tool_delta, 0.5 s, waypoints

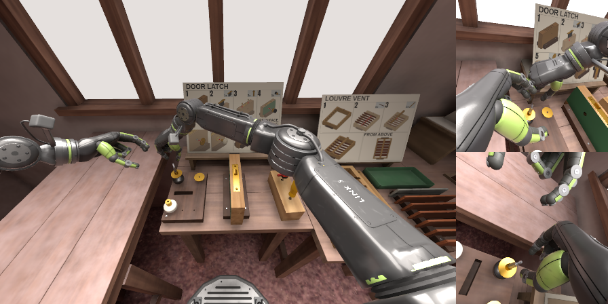R -212 414 403, 0 100 1, -99 -1 15, 15, tips 15 26 124, 15 68 125, 6 44 75, -10 40 67, -22 39 60. L -267 326 326, 76 65 3, 3 1 -100, 58, tips 14 -10 124, 24 -83 125, 7 -84 126, -10 -40 66, -21 -39 59. Base. Head 0 43. Camera 591, 0 69 72, 100 0 0

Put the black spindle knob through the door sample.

R504500567500501500498t500500501i500499500m500500499r500501499l500500499 L499500500500500500500t500500500i500500500m500500500r500500499l500500500 B500500500
